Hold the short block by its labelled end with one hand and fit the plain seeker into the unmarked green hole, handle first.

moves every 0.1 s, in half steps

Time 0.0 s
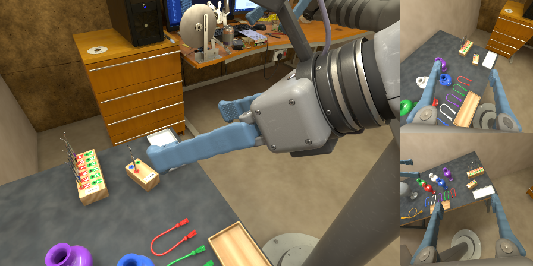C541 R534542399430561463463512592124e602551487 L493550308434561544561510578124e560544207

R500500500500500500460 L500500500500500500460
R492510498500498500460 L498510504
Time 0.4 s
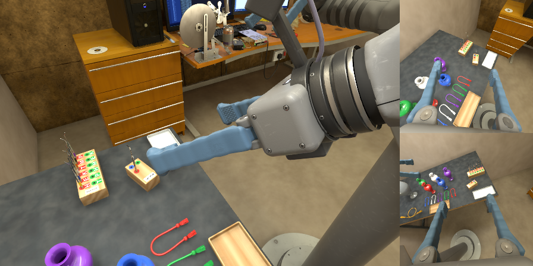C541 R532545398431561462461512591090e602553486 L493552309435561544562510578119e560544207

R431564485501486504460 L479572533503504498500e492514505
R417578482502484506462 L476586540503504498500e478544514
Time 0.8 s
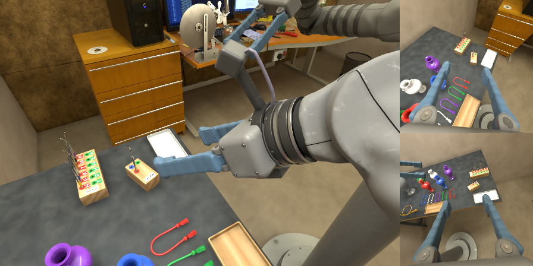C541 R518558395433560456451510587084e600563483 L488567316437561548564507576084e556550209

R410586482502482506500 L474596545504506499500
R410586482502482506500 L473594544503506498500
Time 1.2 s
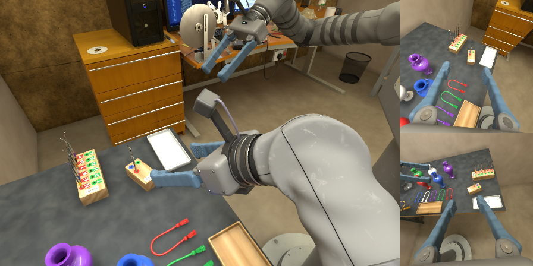C541 R502573392437559449441508581046e596573478 L484584323439561551567505574084e552565214

R410586482502482506500 L474596545
R409586481502482506500 L475594542504504499500
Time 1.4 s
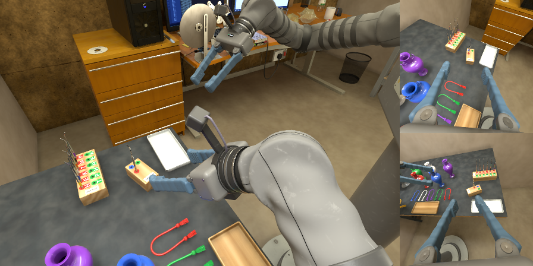C541 R494580391440558446437506577046e594577474 L481592327440561552568504573084e551572218

R409586481502484506500 L475594542504506499500
R410584482502484506500 L475594542503506498500
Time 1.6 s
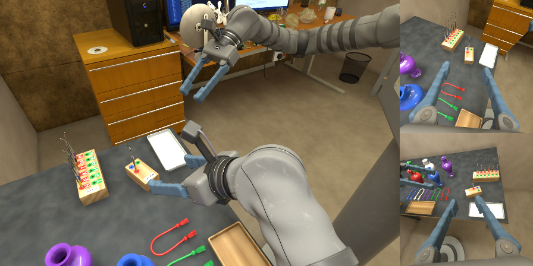C541 R486588389442558443432505574046e590580470 L479600331442560554570503572084e551579221

R411584481503482508500 L473594544503506498500
R410584480503482508500 L472594545503504498500
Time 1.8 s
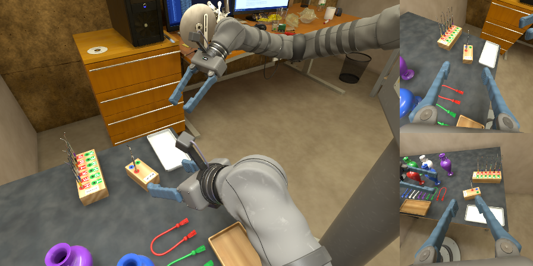C541 R479595387444557440428503570046e586583466 L477608335443560556571502570084e551585225

R411586477502482506500 L468592547504504499500
R413584468502486506500 L463586550503504501500
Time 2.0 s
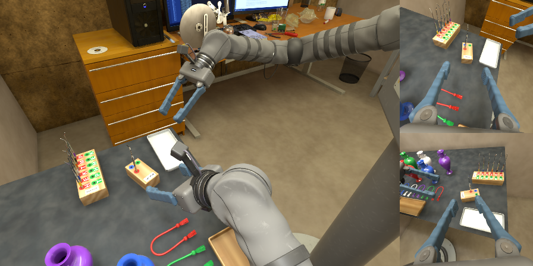C541 R473601386446557437425502566046e582584460 L475614338444560557572501570084e551591229

R414582460501488504500 L458582553
R425574451 L457570552
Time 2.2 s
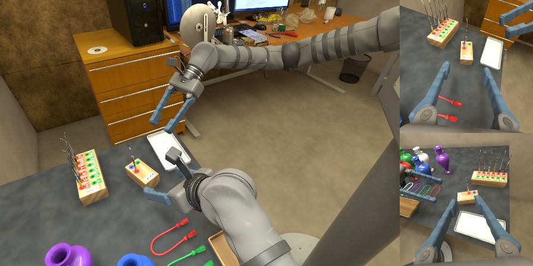C541 R464610382449556435422501562046e576585453 L470624344445559558573500569084e550596234

R437562450 L460560545
R453546457501500502500 L466544536500500500500
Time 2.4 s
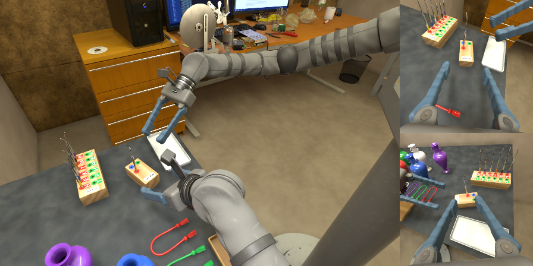C541 R458616377449556434421501562046e572586446 L467629348445559558573500569084e549600240

R465532465 L472530527
R478520476 L481518519
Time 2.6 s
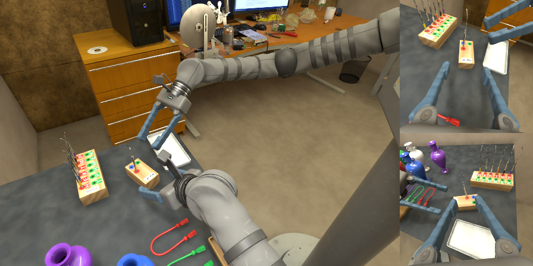C541 R456619374449556434421501561046e569586441 L465632350445560558573500569084e548602243

R487512484 L489510512
R493506493 L494504506
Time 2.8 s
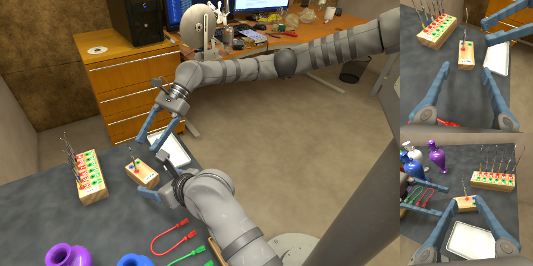C541 R455619373449556434421500561046e568586439 L464632351445560558573500569084e547603245

hold
hold
hold
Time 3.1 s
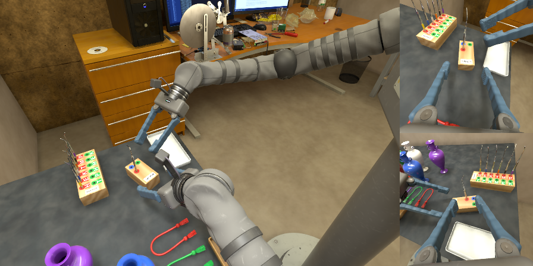C541 R454620373449556435421500562046e568586439 L464632352445559558573500569084e547603246

R495504492 L491508508
R489510483 L483516518
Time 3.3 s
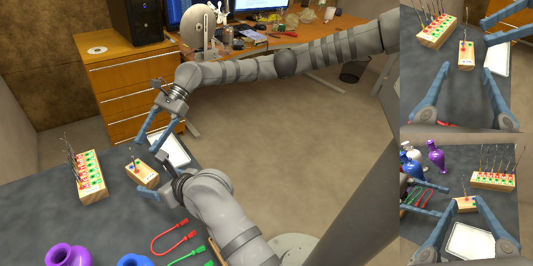C541 R454620372449556435421500562046e568586439 L463633352445559558573500569084e547603246

R481516471 L472528530
R477520468 L465532535
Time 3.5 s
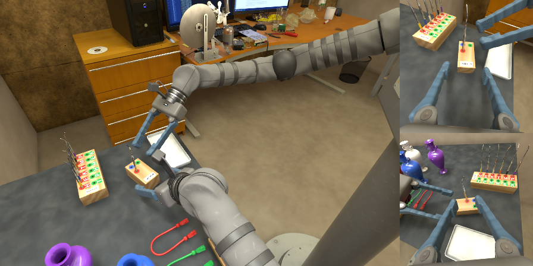C541 R452622370449556434421500562046e566586436 L460636355445560558573500569084e546604249

R478520469 L465530535
R482516476 L471524528
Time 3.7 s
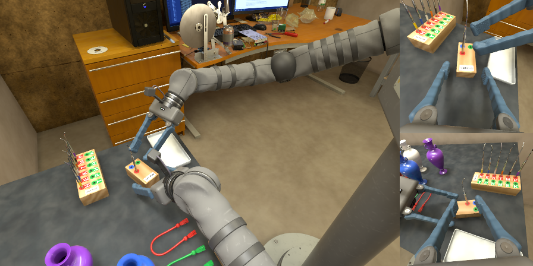C541 R450623367449556434421500562046e564586432 L457638358445560558573500569084e544606253

R489510483 L481518519
R493506490 L489510512
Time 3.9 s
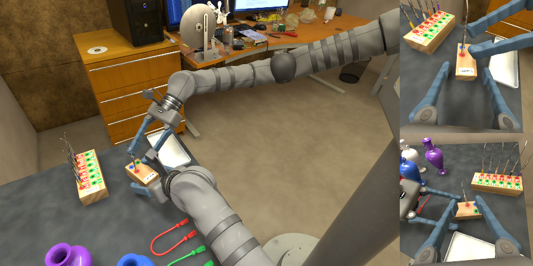C541 R449624366449556434421500562046e563585430 L456640360445560558573500569084e544606256

hold
hold
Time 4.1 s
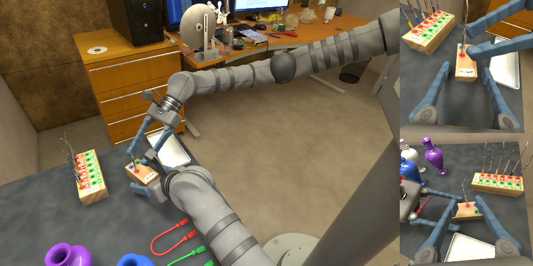C541 R449625365449556435421500562046e563585429 L455640360445560558573500569084e543607257

hold
R496504493500500500480 L500500500500502500460
R492508488 L500500500500502500460
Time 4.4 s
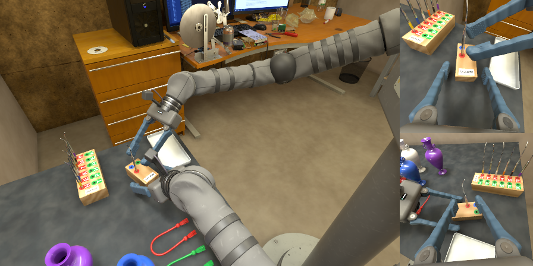C541 R449625365449556435421500562046e563585429 L455640360445560558573500569084e543607257

R490510485 L499500498500500500460
R491508487
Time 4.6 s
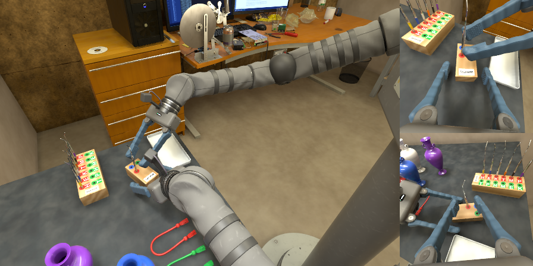C541 R448626364449556434421500562030e562585427 L455640360445560559573500568082e543606257

R493506490 L500500500502500499460
R496504493 L500500500500500500476
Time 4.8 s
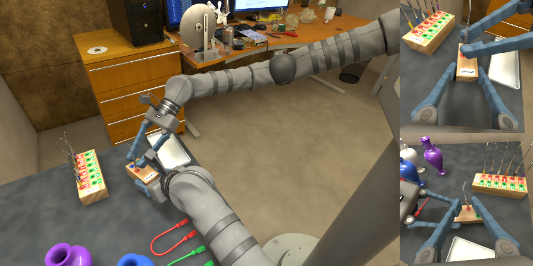C541 R447626363449556434421500562026e562585425 L455640360445559559573500568050e543606257

L500500500500500500500
hold
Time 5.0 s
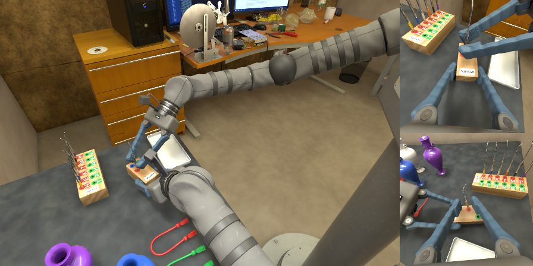C541 R447626362449556434421500562026e561584425 L455640360445559559573500568049e543606257

hold
hold
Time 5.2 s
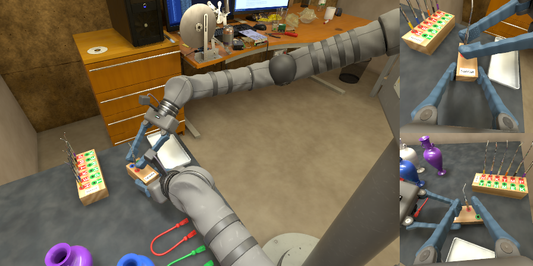C541 R447626362449556435421500562026e561584425 L455640360445559559573500568049e543606257

hold
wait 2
L500502500502500499500
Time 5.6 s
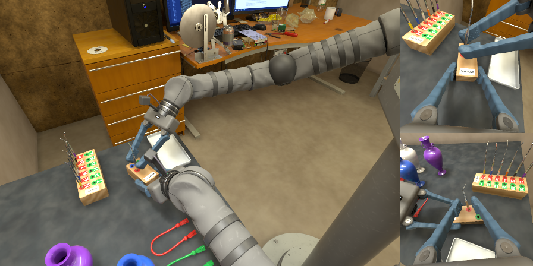C541 R447626362449556435421500562026e561585425 L455640360445559559573500568049e543606257

L499502498503500498500
L499502498505500497500
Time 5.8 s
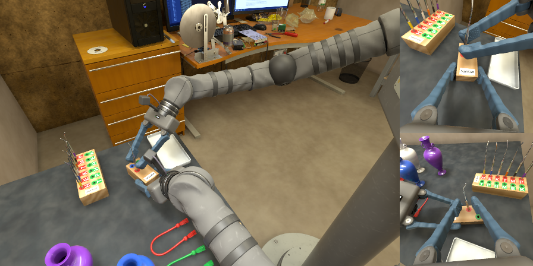C541 R447626362449556435421500562026e561585425 L455640360446559559573499568049e543606257

hold
L500502500502500499500
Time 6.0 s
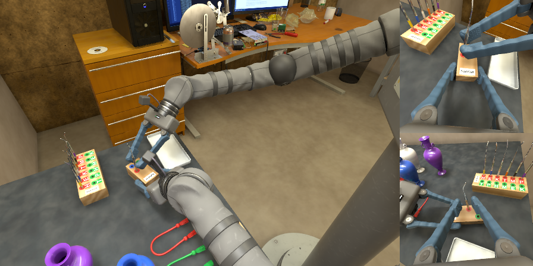C541 R447626362449556435421500562026e561585425 L455640360446559560573497568049e543606256

hold
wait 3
R496500493
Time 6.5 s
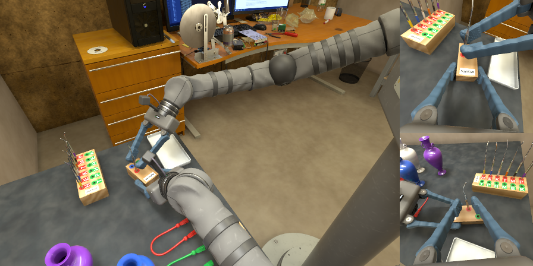C541 R447626362449556435421500562026e561585425 L455640360446559560573497568049e543606256

R491500489
R492500488
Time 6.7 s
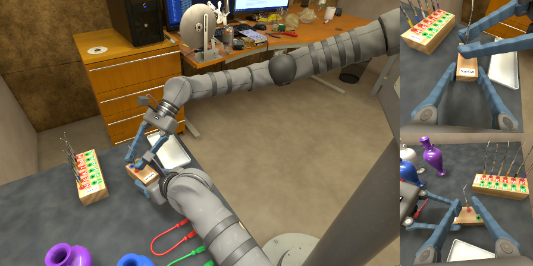C541 R446626361449556434421500562026e561584424 L455640360446559560573497568049e543606256

hold
L500500500
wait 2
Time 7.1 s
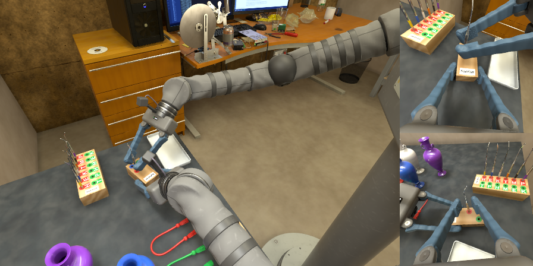C541 R446626361449556435421500562026e560584423 L455640360446559560573497568049e543606256

R500500500500500500474
hold
hold
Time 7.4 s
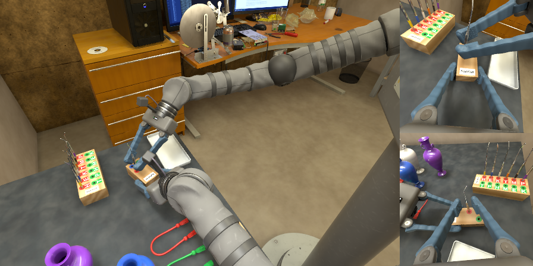C541 R446626361449556435421500562021e560584423 L455640360446559560573497568049e543606256

hold
R502502499
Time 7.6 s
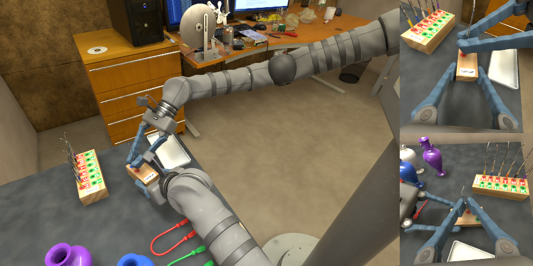C541 R446626361449556435421500562004e560584423 L455640360446559560573497568049e543606256

hold
R500496500
R500486500
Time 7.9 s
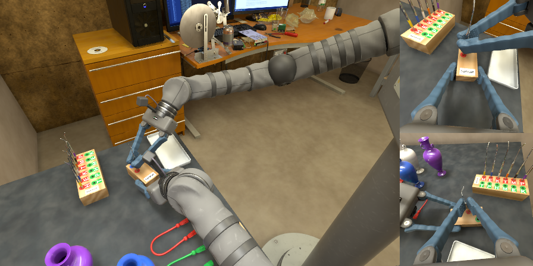C541 R446626361449556435421500562004e560584423 L455640360446559560573497568049e543606256

R500472500
R500460500e500496512
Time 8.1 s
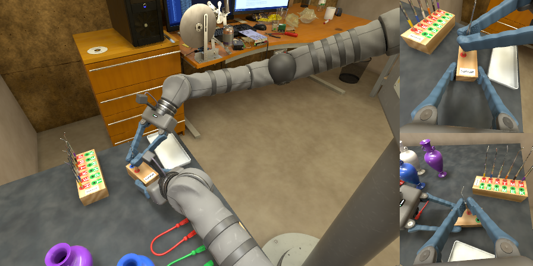C541 R446624361449556435421500562004e560583424 L455640360446559560573497568049e543606256

R500458500
R500460500
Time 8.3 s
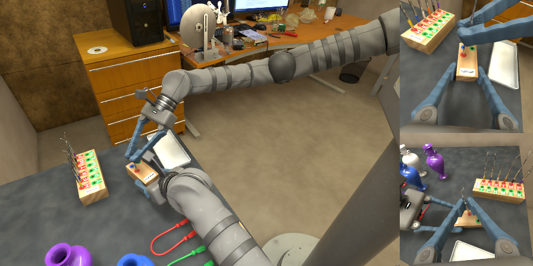C541 R446620361449556435421500562004e560583424 L455640360446559560573497568049e543606256

R498468508
R497476521
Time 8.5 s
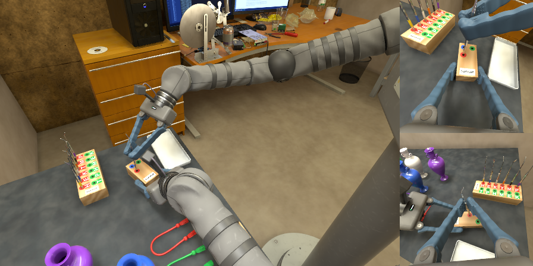C541 R446617362449556435421500562004e560582425 L455640360446559560573497568049e543606256

R496486534
R495496544
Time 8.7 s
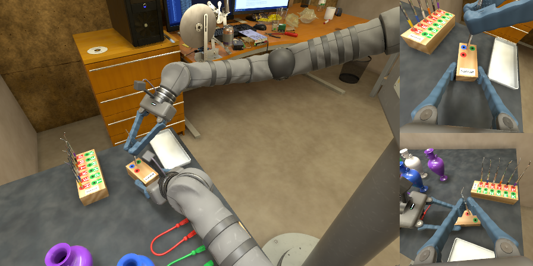C541 R445616365449556435421500562004e560581427 L455640360446559560573497568049e543606256

R495502539
R497506528
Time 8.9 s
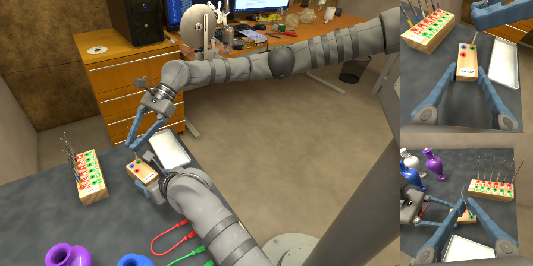C541 R445616368449556435421500562004e560580428 L455640360446559560573497568049e543606256

R499508513
R499508506
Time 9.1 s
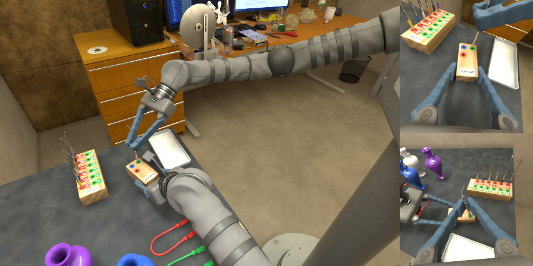C541 R445617369449556434421500562004e560580429 L455640360446559560573497568049e543606256

R499508503
R500506500
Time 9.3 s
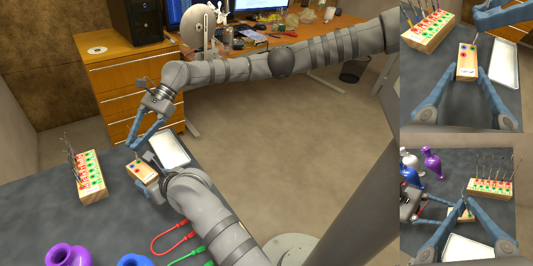C541 R445618370449556435421500562004e560580428 L455640360446559560573497568049e543606256

hold
hold
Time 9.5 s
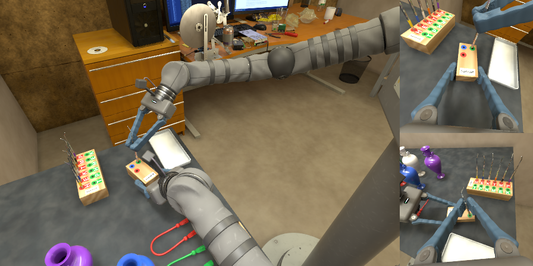C541 R445618369449556435421500562004e560580428 L455640360446559560573497568049e543606256

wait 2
R503502501
hold
